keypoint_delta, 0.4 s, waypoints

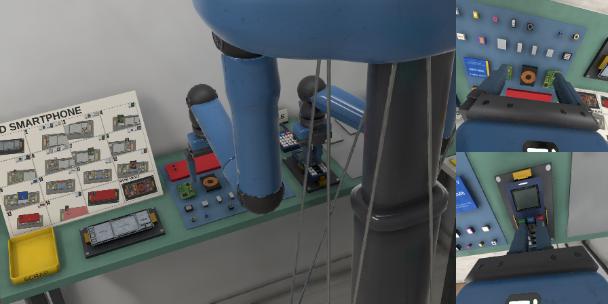R 149 959 1309, 0 100 0, 94 0 34, 19. L -129 923 1244, 0 100 0, -94 0 -34, 94. Base. Camera 1006, -5 57 82, 100 9 0

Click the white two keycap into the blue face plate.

R513496505 L500500500 B500500500
